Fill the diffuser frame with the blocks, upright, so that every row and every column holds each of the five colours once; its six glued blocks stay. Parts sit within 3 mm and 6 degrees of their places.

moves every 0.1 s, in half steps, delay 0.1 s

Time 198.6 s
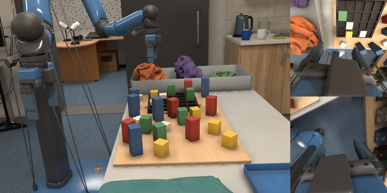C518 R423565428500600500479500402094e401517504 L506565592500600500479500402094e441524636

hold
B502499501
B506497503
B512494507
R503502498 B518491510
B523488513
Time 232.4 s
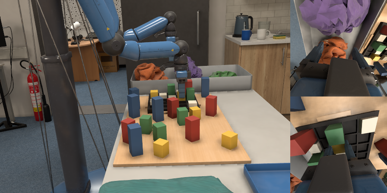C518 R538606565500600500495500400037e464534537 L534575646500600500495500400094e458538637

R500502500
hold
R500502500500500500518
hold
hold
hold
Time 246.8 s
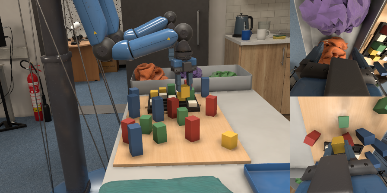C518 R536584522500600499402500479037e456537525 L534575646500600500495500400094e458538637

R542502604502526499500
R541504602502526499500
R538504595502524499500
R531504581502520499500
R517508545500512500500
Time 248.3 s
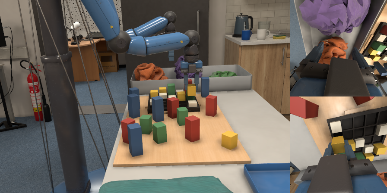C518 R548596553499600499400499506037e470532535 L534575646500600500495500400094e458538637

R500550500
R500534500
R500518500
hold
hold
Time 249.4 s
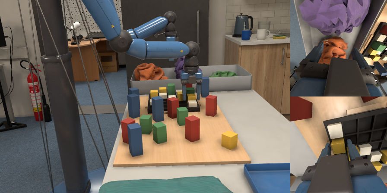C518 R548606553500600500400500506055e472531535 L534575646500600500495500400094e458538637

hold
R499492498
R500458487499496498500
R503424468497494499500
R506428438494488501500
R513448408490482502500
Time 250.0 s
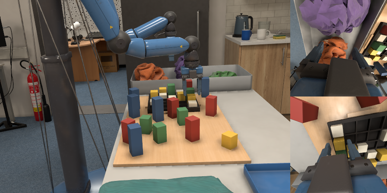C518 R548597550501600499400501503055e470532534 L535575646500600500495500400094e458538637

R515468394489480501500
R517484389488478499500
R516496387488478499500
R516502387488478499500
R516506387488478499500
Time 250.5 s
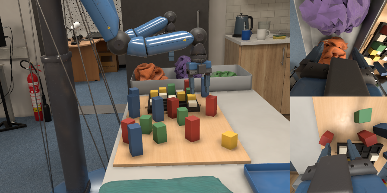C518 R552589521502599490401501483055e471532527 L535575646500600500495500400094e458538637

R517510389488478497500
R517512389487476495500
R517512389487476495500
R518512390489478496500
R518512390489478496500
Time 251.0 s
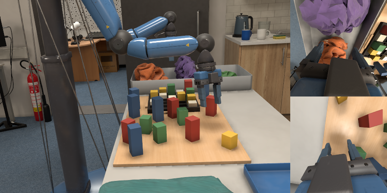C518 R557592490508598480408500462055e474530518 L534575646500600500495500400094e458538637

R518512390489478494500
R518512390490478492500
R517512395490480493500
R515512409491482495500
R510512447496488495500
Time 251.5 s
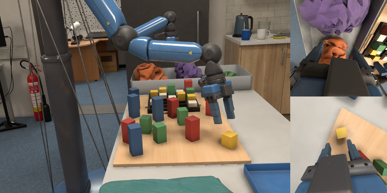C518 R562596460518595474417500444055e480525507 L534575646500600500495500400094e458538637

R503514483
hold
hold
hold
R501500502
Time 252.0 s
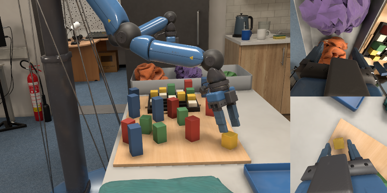C518 R563599453521594473421500439055e482523503 L534575646500600500495500400094e458538637

R500502500
R500510500
R500522500500502500500
R502536499
R500542500
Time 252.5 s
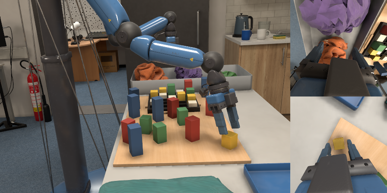C518 R563601453521594473420500440055e483522503 L534575646500600500495500400094e458538637

R498528501
hold
hold
hold
hold
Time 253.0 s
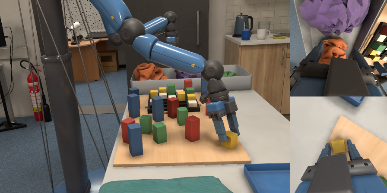C518 R563607453521594473420500440055e486520501 L535575646500600500495500400094e458538637

hold
R500500500500500500460
R500500500500500500460
R500500500500500500460
R500498500500500500460
R500498500500500500490
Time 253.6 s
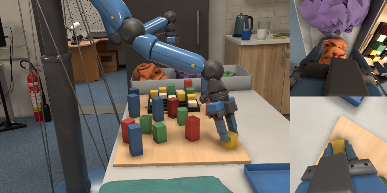C518 R563607453521594473420500440037e486520501 L535575646500600500495500400094e458538637

R500498500500500500490
R497486508500498500490
R491460524500492500500
R482446542498488501500
R471448566498482501500
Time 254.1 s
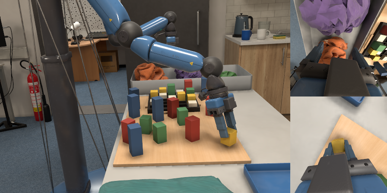C518 R562603455521594474422500438037e481523504 L535575646500600500495500400094e458538637

R462456588500476500500
R459462596500474500500
R460466598500472500500
R460470600502472499500
R459472601503472501500
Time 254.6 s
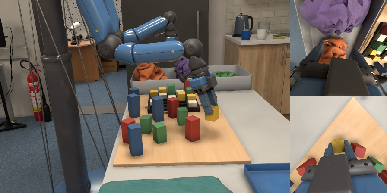C518 R553591479527594478437500422037e461535518 L534575646500600500495500400094e458538637

R458474599501472502500
R459474601500472500500
R457476602500472500500
R457480602501472502500
R458482603501470502500
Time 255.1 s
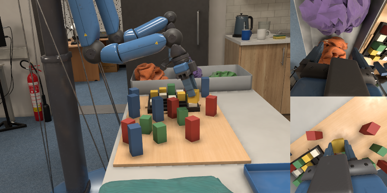C518 R541583507532594486460500408037e444539525 L534575646500600500495500400094e458538637

R458488603502470499500
R458496603502470499500
R459510601501472502500
R464540585501476502500
R474566563502482499500
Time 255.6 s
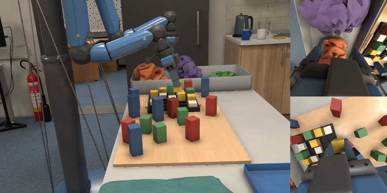C518 R529581535534594495487499401037e431539526 L534575646500600500495500400094e458538637

R487576533
R498572510
R500548500
R499524498
hold
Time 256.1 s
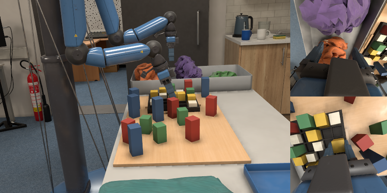C518 R526598543534594498494500400037e428539525 L535575646500600500495500400094e458538637

hold
R500500500
R501508502
R501516502
R498524501
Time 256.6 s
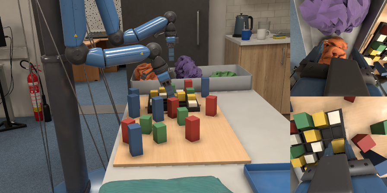C518 R525600543534594498494500400037e428539525 L534575646500600500495500400094e458538637

R498528501
R500518500
hold
hold
hold
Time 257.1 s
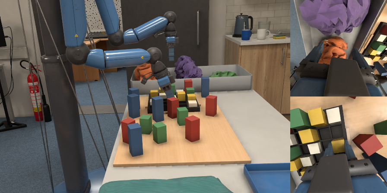C518 R526605543535594498494500400037e429539525 L534575646500600500495500400094e458538637

R500502500500498500518
hold
hold
hold
hold
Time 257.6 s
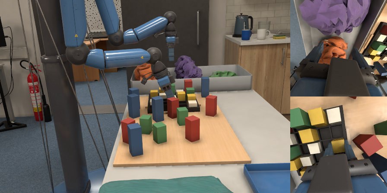C518 R526605543535594498495500400041e428539525 L534575646500600500495500400094e458538637

hold
R500492500
R498456501
R498418496
R493408475500496504500
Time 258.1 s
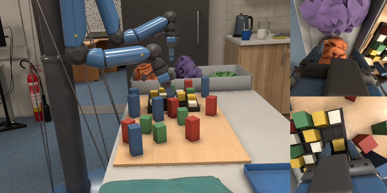C518 R525599543535594499495500400055e428539525 L535575646500600500495500400094e458538637

R485418449500492509500
R477444422501486511500
R472472403500482513500
R471490394499480516500
R470500393499480516500
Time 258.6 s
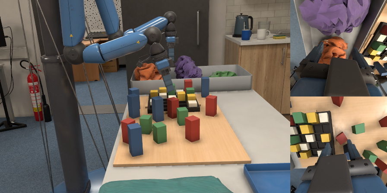C518 R520583524526597502507500400055e426539527 L534575646500600500495500400094e458538637

R470506393496480515500
R470510393496480515500
R471512390496482515500
R469516391494482516500
R470518393494480516500
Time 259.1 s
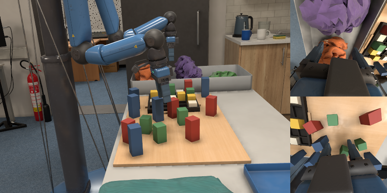C518 R512585495512599504526501403055e433539527 L534575646500600500495500400094e458538637

R471522394493480514500
R474530406494484511500
R479536426495486509500
R488530459496492506500
R496520486
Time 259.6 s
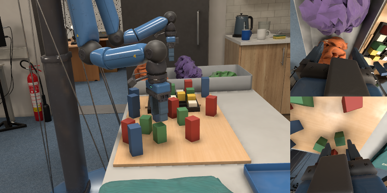C518 R505593470501600501541501409055e443539520 L534575646500600500495500400094e458538637

hold
R500502500
hold
hold
R500510500
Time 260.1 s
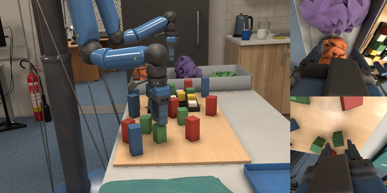C518 R505595470500600500541500409055e443539520 L534575646500600500495500400094e458538637

R500522500
R499536503
R500542500
R500528500
hold
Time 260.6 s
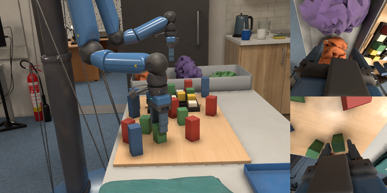C518 R505603470500600501541501409055e443539520 L534575646500600500495500400094e458538637

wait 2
R498500501500500500460
R500500500500500500460
R500500500500500500460
hold
R500498500500500500460
R500498500500500500462
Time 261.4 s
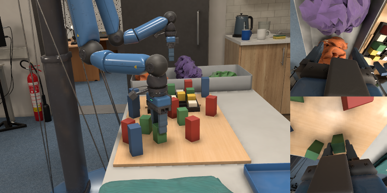C518 R505604470500600500541500409038e443539520 L534575646500600500495500400094e458538637

hold
hold
R500480500
R500444504
R499418518500504500500
R497408537500508500500
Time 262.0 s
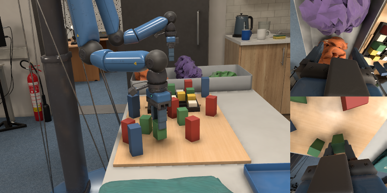C518 R505598470500600500541500409037e443539520 L535575646500600500495500400094e458538637

R496412559500510500500
R498428580501514502500
R497446594502516499500
R498460600499518494500
R499472606499520494500
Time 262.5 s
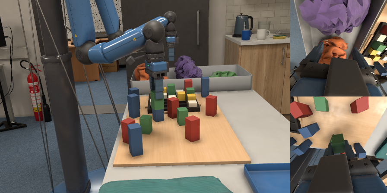C518 R505576488501600499530499405037e437539525 L534575646500600500495500400094e458538637

R496482610502520495500
R497492612503520497500
R497498612504520500500
R494506611506520504500
R494518611503520507500
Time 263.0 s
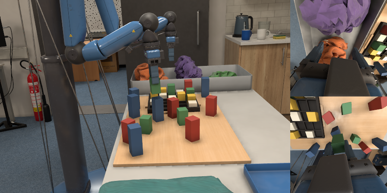C518 R504572518504600498512498401037e427539528 L534575646500600500495500400094e458538637

R494538602503520507500
R497560588503516503500
R496570563503512501500
R497564532
R499548512
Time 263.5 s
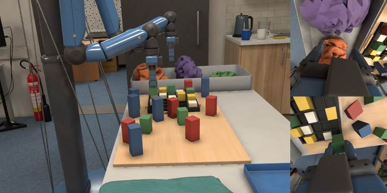C518 R503584543500600499496499400037e427539525 L535575646500600500495500400094e458538637

R499530503
R500514500
hold
hold
hold
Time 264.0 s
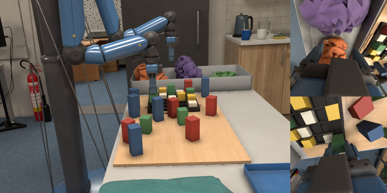C518 R503591545500600500495500400037e426539524 L534575646500600500495500400094e458538637

R498524501
R498548501
R500546500
R500534500
R500518500
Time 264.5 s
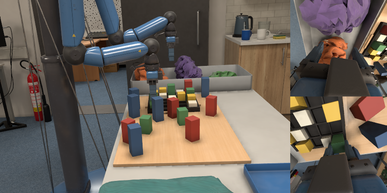C518 R503600545500600500495500400037e426539524 L534575646500600500495500400094e458538637

hold
hold
R500500500500500500518
hold
hold
hold
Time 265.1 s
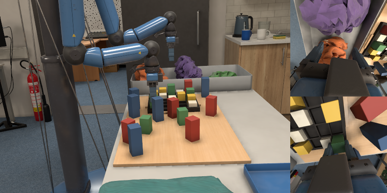C518 R503602545500600500495500400047e426539524 L534575646500600500495500400094e458538637

hold
hold
R499476498
R498432496500502500500
R494416474500506500500
R488434437500510500500
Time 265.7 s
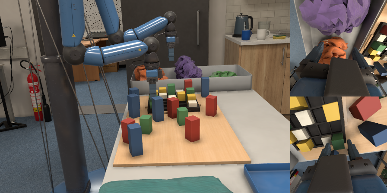C518 R503595544500600500494500400055e425539524 L534575646500600500495500400094e458538637

R482458409498512501500
R480480395498516501500
R480494390500516500500
R479502388498516501500
R480508390498516501500
